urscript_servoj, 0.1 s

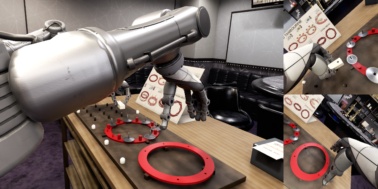R joints 59 89 -40 99 -91 69 -163, 602 -385 191, 0 0 -100, 98 17 0, 104, tips 9 -10 133, 25 112 135, 7 113 135, -11 113 131. L joints 106 60 -109 125 54 -58 98, 635 123 92, 1 0 -100, -100 7 -1, 19, tips 16 -32 134, 26 -67 135, 7 -68 135, -11 -47 60. Torso joints 585. Camera 283 -794 376, 44 87 -24, 89 -45 3
servoj([1.0347, 1.5520, -0.6958, 1.7226, -1.5888, 1.1997, -2.8367]) # right
rq_move(0) # right
set_thumb([0.009, -0.010, 0.133]) # right
set_index([0.025, 0.112, 0.135]) # right
set_middle([0.007, 0.113, 0.135]) # right
set_ring([-0.011, 0.113, 0.131]) # right
servoj([1.8451, 1.0445, -1.8961, 2.1810, 0.9509, -1.0111, 1.7148]) # left
rq_move(207) # left
set_thumb([0.016, -0.032, 0.134]) # left
set_index([0.026, -0.067, 0.135]) # left
set_middle([0.007, -0.068, 0.135]) # left
set_ring([-0.011, -0.047, 0.060]) # left
set_torso([0.585])

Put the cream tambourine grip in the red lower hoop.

servoj([1.8623, 0.9518, -1.8557, 2.2335, 0.9666, -1.1199, 1.8524]) # left
rq_move(243) # left
set_thumb([0.016, -0.045, 0.130]) # left
set_index([0.025, -0.060, 0.133]) # left
set_middle([0.007, -0.062, 0.133]) # left
